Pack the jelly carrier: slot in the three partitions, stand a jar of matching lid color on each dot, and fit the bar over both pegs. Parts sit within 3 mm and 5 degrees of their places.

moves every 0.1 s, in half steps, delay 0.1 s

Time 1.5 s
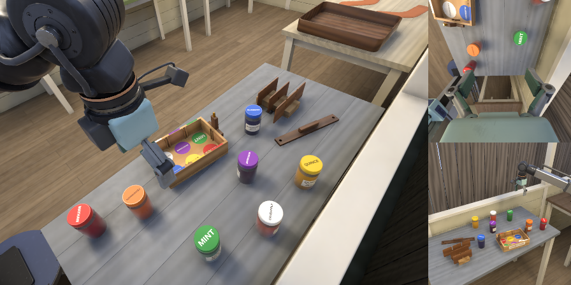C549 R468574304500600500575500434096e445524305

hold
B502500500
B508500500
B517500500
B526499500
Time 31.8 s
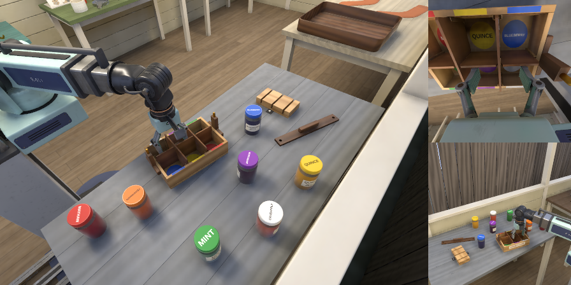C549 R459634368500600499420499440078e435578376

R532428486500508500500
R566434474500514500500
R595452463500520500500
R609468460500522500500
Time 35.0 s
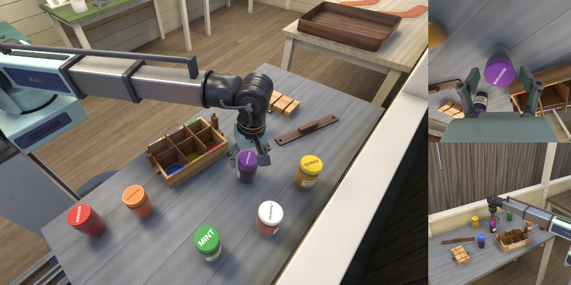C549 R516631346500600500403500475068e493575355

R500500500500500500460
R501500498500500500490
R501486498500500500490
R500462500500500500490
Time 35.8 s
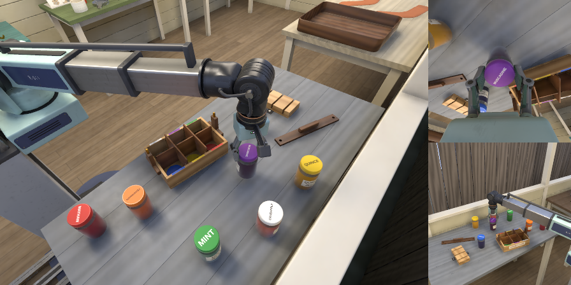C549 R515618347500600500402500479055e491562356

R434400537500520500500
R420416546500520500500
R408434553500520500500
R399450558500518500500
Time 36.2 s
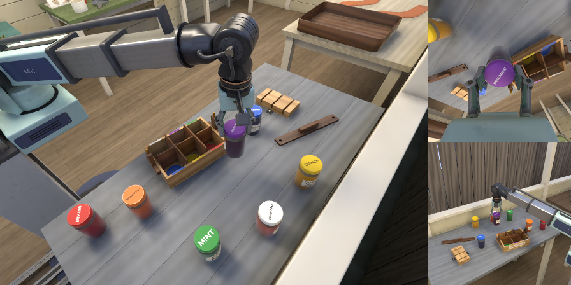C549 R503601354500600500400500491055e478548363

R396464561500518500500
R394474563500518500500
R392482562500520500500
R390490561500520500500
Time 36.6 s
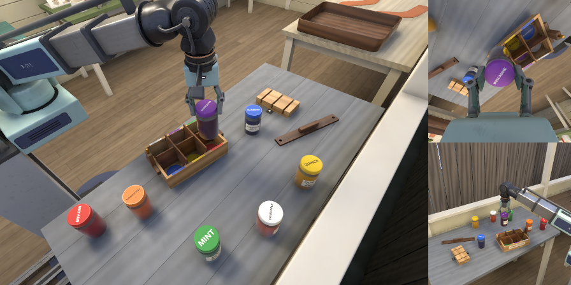C549 R484594365500600500400500502055e459545373

R397500558502516501500
R410510551501512503500
R434512537499508502500
R463508521
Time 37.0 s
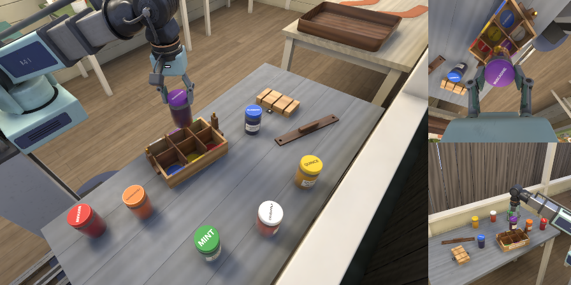C549 R467595375500600500401500512055e443547381

R487502508500502500500
hold
hold
hold
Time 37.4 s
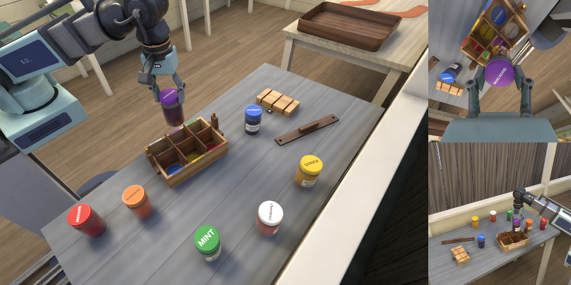C549 R464596376500600500401500514055e441547382

R500524500
R500550500
R500576500
R500586500
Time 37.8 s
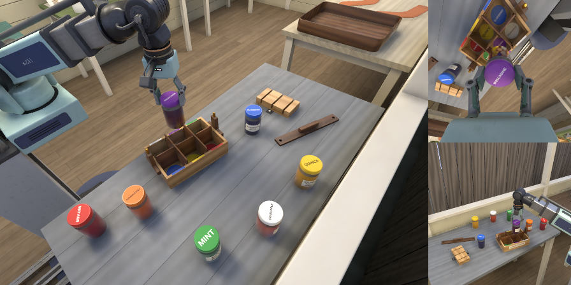C549 R464602376500600500401500513055e441554382

R500592500
R500592500
R500586500
R497574501
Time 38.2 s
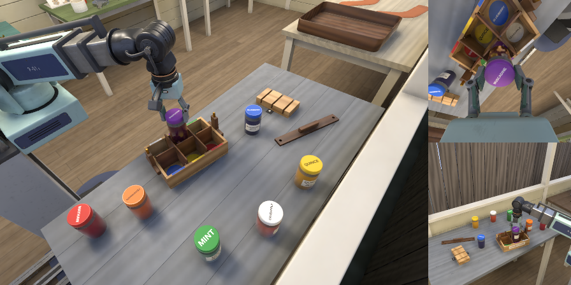C549 R464618376500600500401500513055e440568383

R497554501
R498536499
R500518500
hold
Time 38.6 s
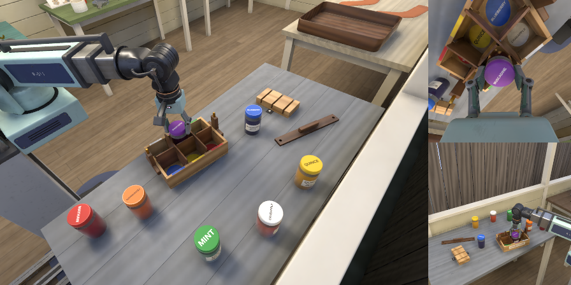C549 R464628376500600500401500513055e440574383

hold
R500500500500500500523
hold
hold
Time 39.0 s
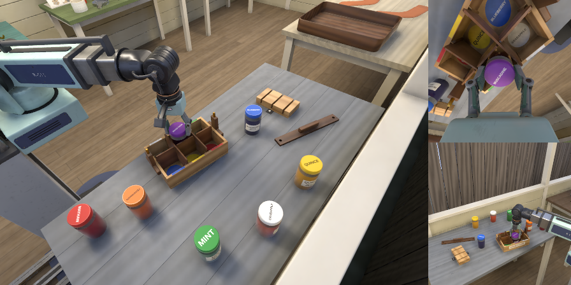C549 R464629376500600500401500513058e440574383

hold
R500496500
R502468501
R510440497
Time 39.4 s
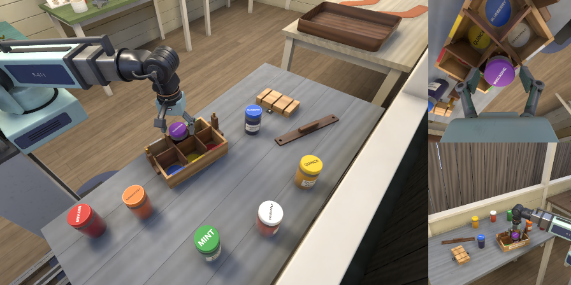C549 R464628376500600500401500513078e440573383

R541432485
R578446470
R607466459
R619478455
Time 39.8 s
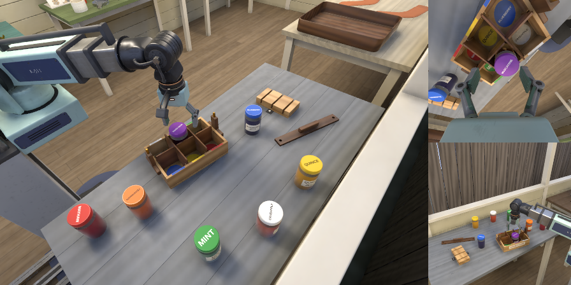C549 R472618373500600500401500513078e451564379

R622488453
R625492452
R623496452
R622498453
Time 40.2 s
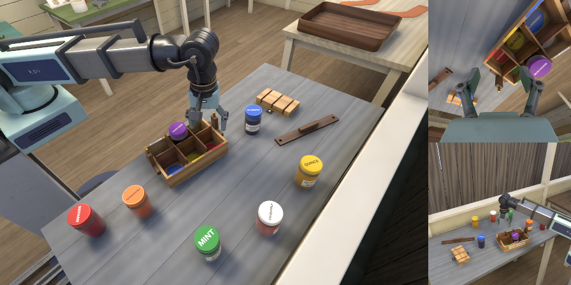C549 R494615365500600500401500513078e474562370

R622500453
R624500454
R624500454
R622502453
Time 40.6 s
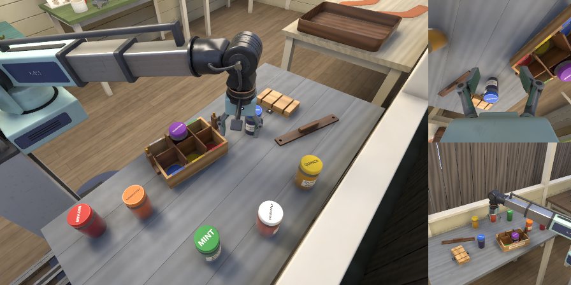C549 R516615356500600500401500514078e496562362

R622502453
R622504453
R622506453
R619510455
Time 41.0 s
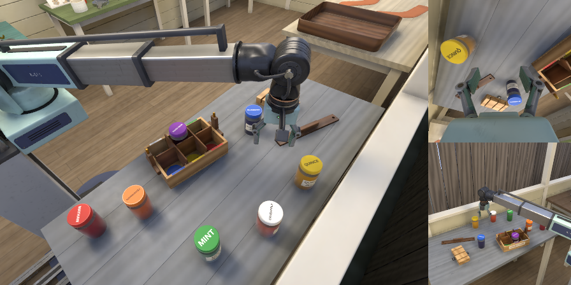C549 R538615348499600500401500513078e518562354

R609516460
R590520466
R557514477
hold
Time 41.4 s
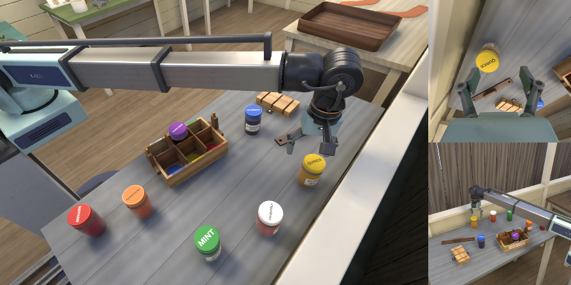C549 R557618341499600500401499513078e534564348

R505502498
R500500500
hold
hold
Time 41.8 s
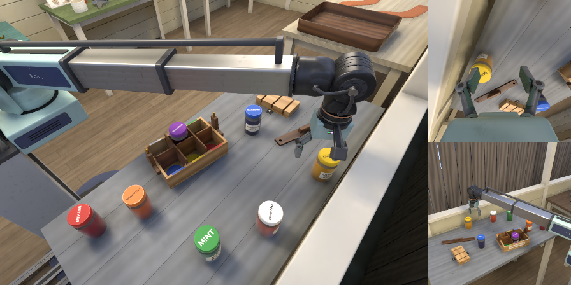C549 R559619340500600500401500513078e535564348

R522500510
R546504520
R566508529
R568516530
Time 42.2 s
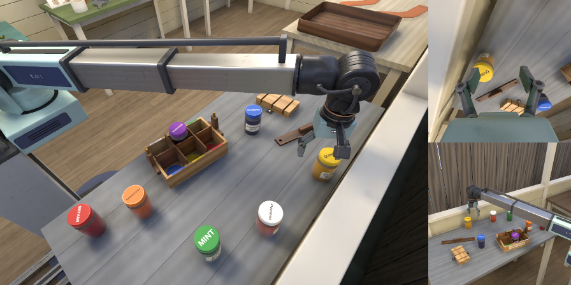C549 R563619342500600500401500514078e541565350

R553532525
R535548516500502500500
R518554508
R508548503
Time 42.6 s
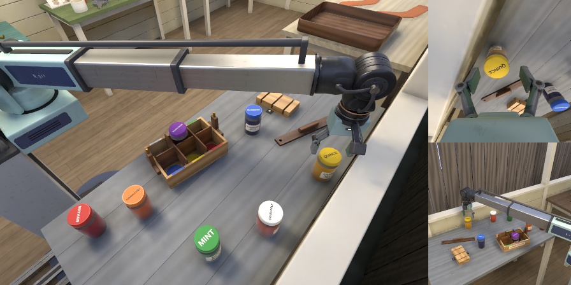C549 R572625346500600500401500514078e549571353

R502532501
hold
hold
hold
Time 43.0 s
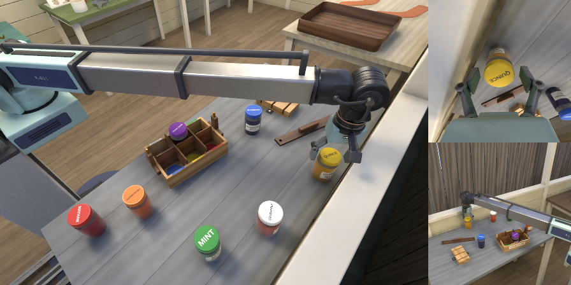C549 R573631347500600500401500514078e549575353

R500500500500500500460
R500500500500500500460
R500500500500500500460
R500500500500500500460
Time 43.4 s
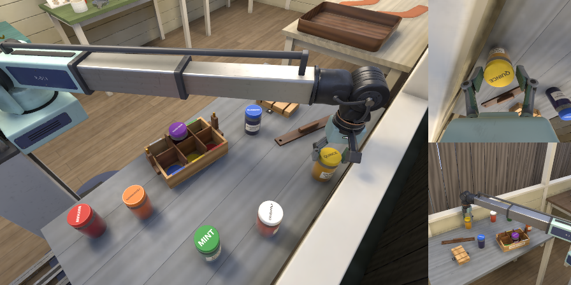C549 R573630347500600500401500514055e549575353

R500500500500500500490
R500500500500500500490
R500496500500500500490
R497474501
R496442501
R486406504
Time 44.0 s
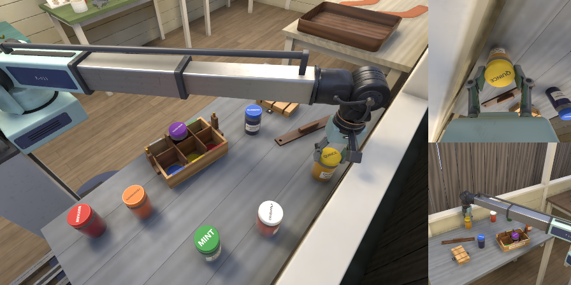C549 R573628347500600500401500514055e549571353

R473386505
R451384508
R431392510
R409410513
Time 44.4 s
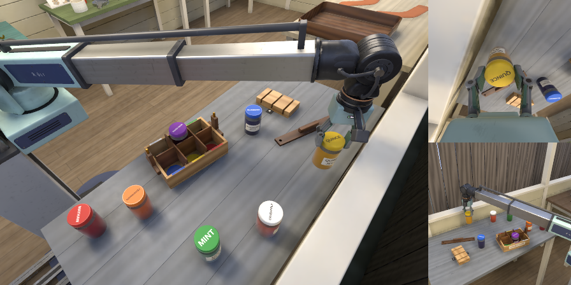C549 R567609348500600500401500514055e541554354

R395426516
R383444519
R379458519
R375472518
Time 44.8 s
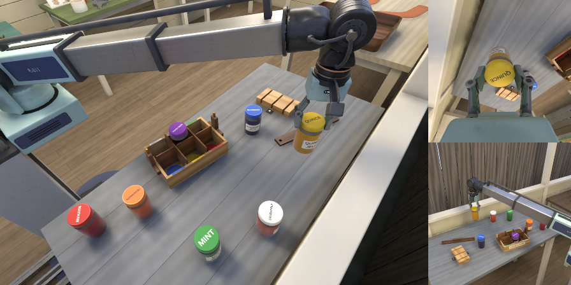C549 R548597351500600500401500514055e522544358

R373480519
R370488521
R370494521
R370496521
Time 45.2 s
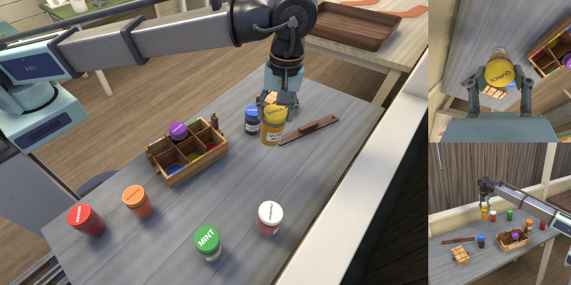C549 R525594354500600500401500514055e499543361

R370498521
R372500521
R372500521
R370500521
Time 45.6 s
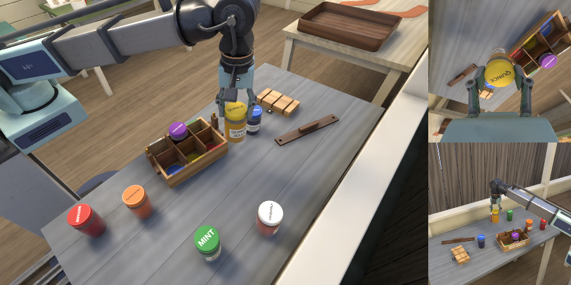C549 R502594358500600500401500514055e476544366

R373502519
R384506517
R404510515500498500500
R439506511
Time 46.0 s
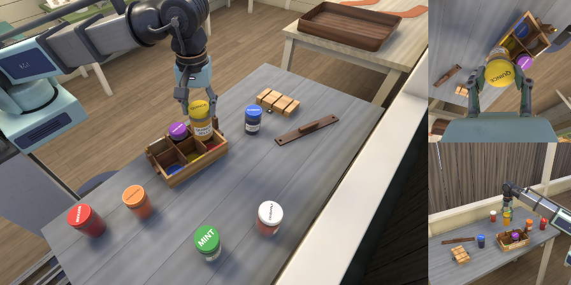C549 R480595361500600500401500514055e456546369

R471502505
hold
hold
hold
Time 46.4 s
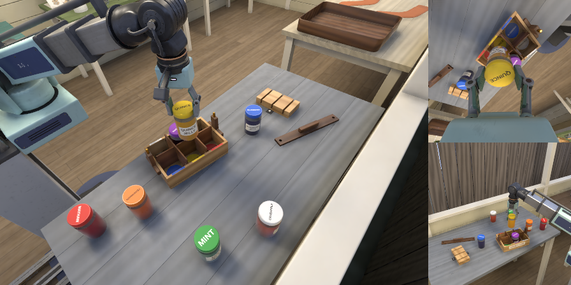C549 R475596362500600500401500513055e452546370

R498524499
R497552501500502500500
R497576501
R500586500
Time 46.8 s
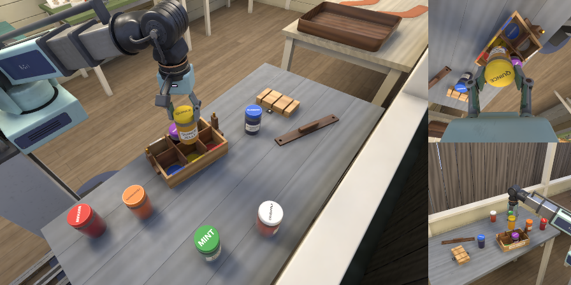C549 R474603362500600500401500514055e452553370

R500592500
R498592499
R498586499
R500574500
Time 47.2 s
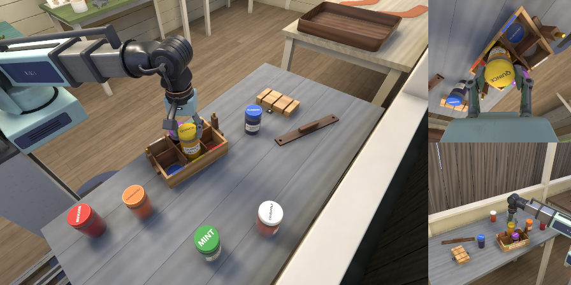C549 R474620362500600500401500514055e451567370

R500556500
R499536502
R497518501
hold
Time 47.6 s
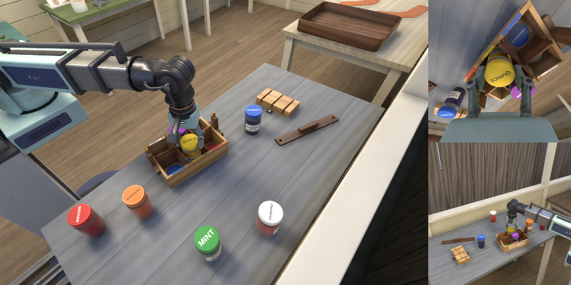C549 R474628362500600500401500514055e451574370

R500500500
hold
hold
R500502500500500500523
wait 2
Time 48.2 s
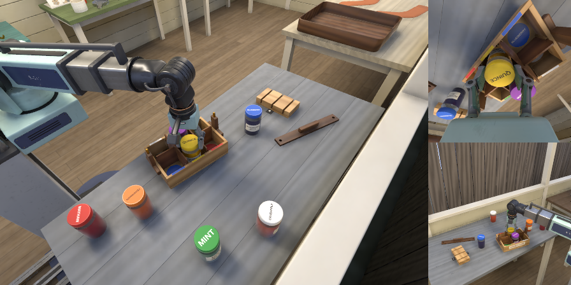C549 R474629362500600500401500514064e451574370

hold
hold
hold
R500482500
R501454498
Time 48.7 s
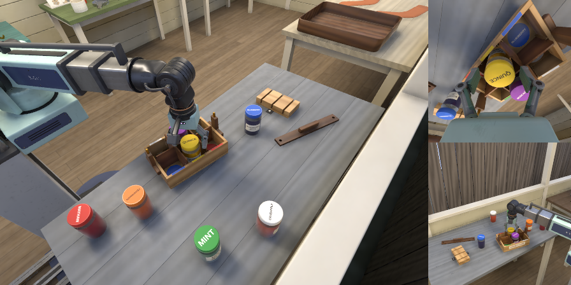C549 R474629362500600500401500514078e451574370

R517440481
R544452452
R570474425
R583490412
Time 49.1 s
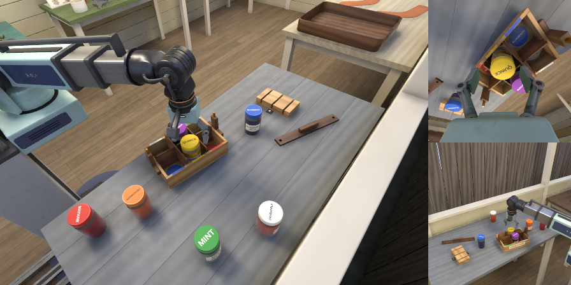C549 R479620357500600500401500514078e457566364

R586494409
R587498407
R587498407
R587500407
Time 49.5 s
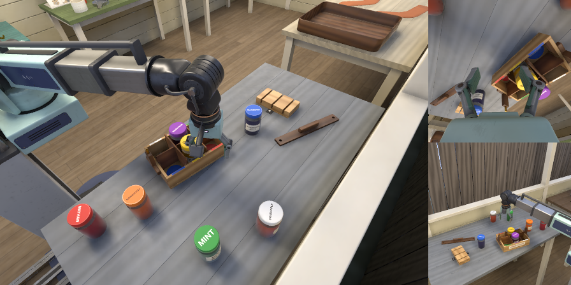C549 R494619341500600500401500514078e474565349

R586500409
R586500409
R585500409
R586500409
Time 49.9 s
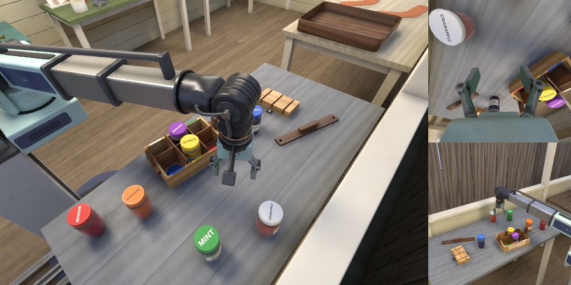C549 R510619324500600500401500514078e490565333

R581500412
R574500422
R554500442
R530500468
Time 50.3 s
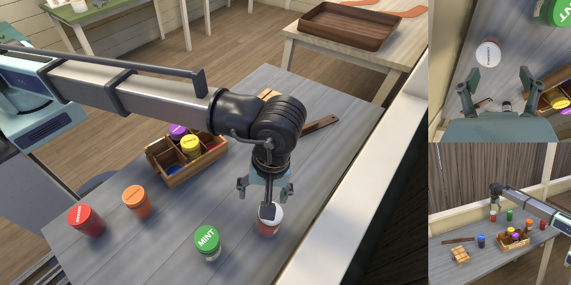C549 R524619309500600500401500514078e503565320

hold
hold
hold
R497526501
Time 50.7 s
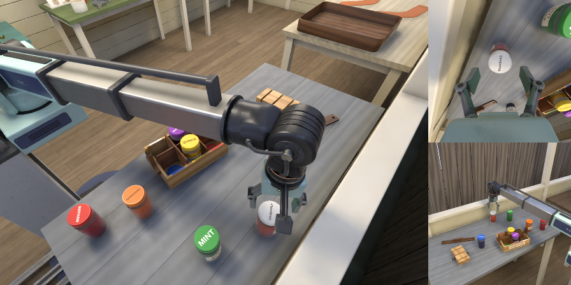C549 R526619307500600500401500514078e504565319

R497550501
R497564501
R500558500
R500536500
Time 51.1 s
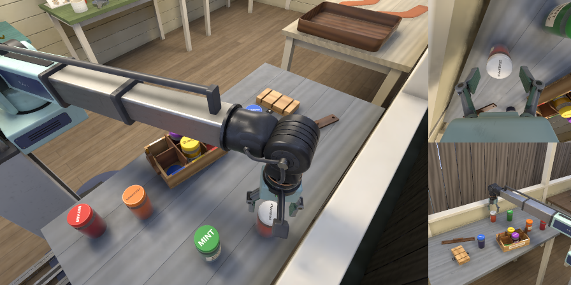C549 R526627307500600500401500514078e504573319

R500518500
hold
hold
hold
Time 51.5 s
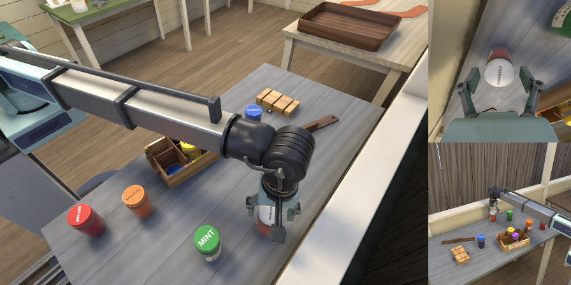C549 R526631307500600500401500514078e504575319

R500500500500498500460
R500500500500498500460
R500500500500500500460
hold
R500500500500500500460
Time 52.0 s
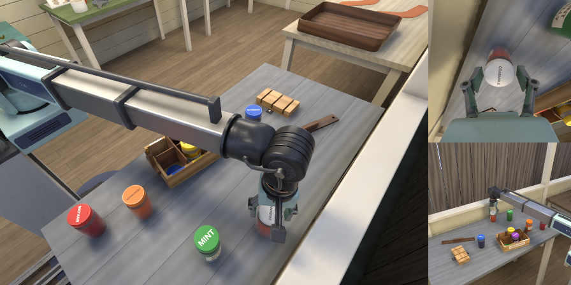C549 R526630307500600500401500514056e504575319

R500500500500500500490
R500496500500500500490
R500474500500500500490
R497444501
R489410509
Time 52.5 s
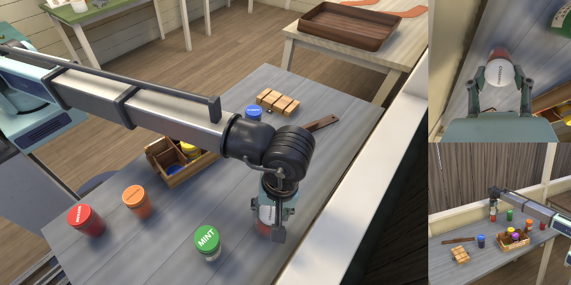C549 R526628307500600500401500514055e504572319

R480390516
R462386529
R448392541
R430410554
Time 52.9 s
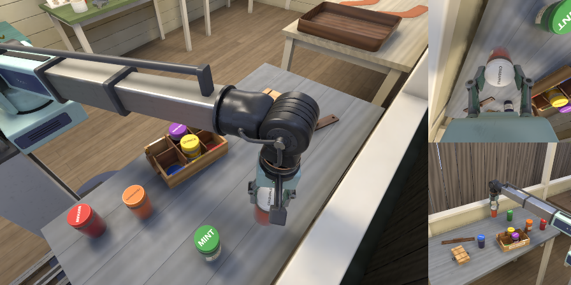C549 R522610310500600500401500514055e498555323

R419426563
R411444569
R405456573
R402470576
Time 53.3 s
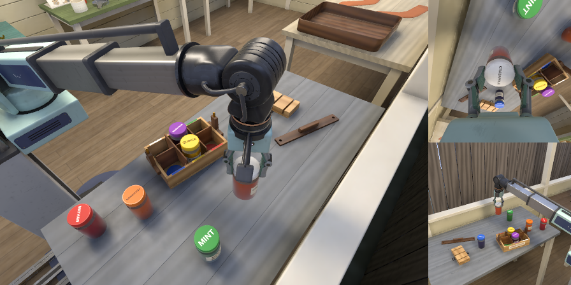C549 R507597321500600500401500514055e483545334

R401478578
R399488577
R399492577
R399496577
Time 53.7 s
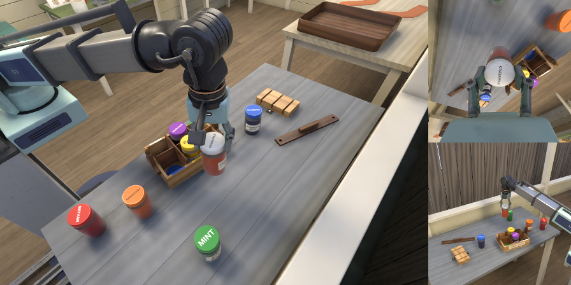C549 R489594335500600500401500514055e465544348

R399498577
R399498577
R397498577
R397500578
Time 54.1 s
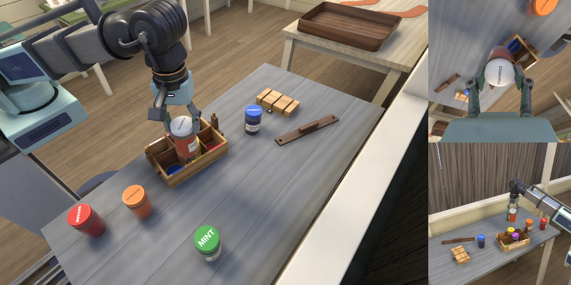C549 R471594349500600499401500514055e447545361

R401502578
R410506570
R425510557
R454510535
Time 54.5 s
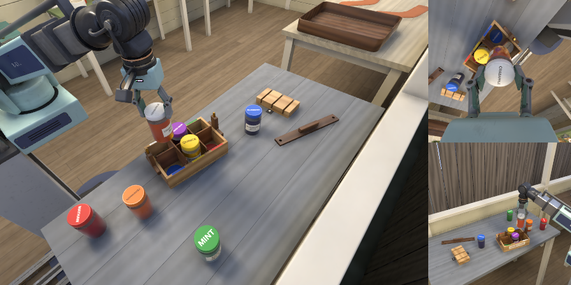C549 R454595362500600499401500514055e430547372

R480504516
hold
R500498500
hold
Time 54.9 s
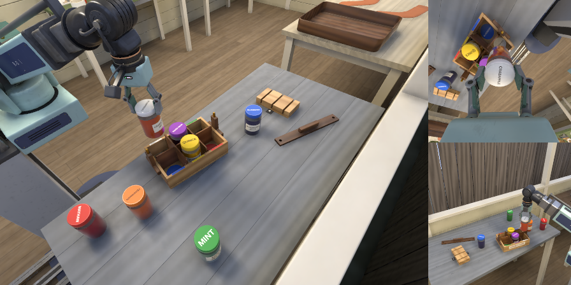C549 R450596366500600500401500514055e428548374

R498502499
R498524499
R498550499
R500574500
R500586500
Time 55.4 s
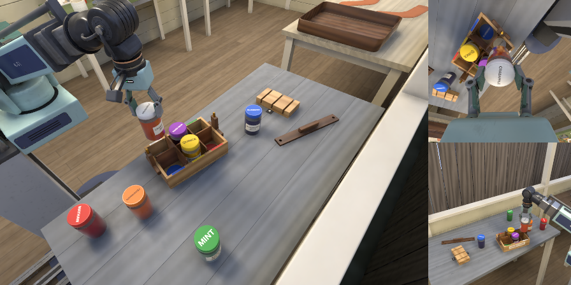C549 R449602366500600500401500514055e427554374

R500592500
R498592499
R498584499
R499572502
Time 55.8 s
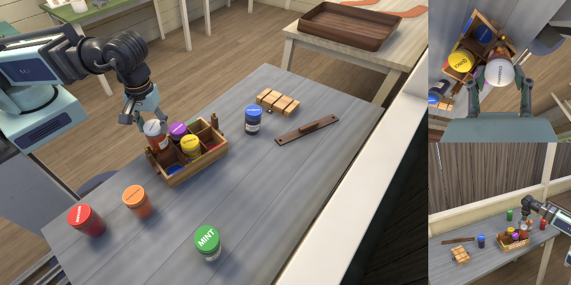C549 R449618365500600500401500514055e427568374

R499554502
R500538500
hold
R500506500
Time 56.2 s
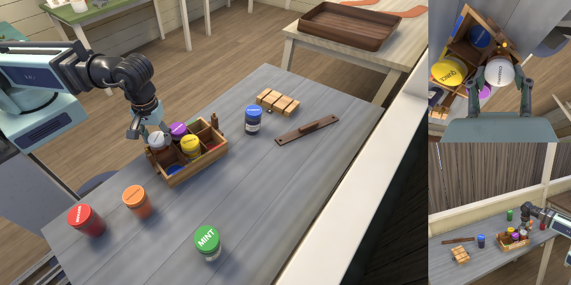C549 R449628366500600500401500514055e426574375

hold
hold
R500502500500500500523
hold
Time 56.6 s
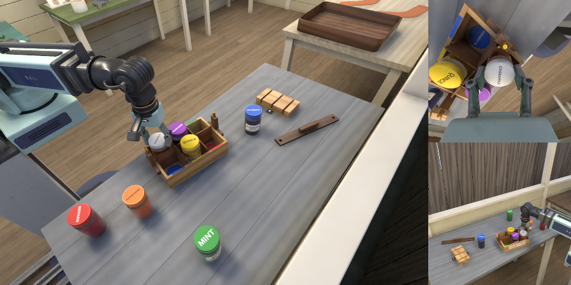C549 R449628366500600500401500514056e426574375

hold
hold
R500484500
R500456500
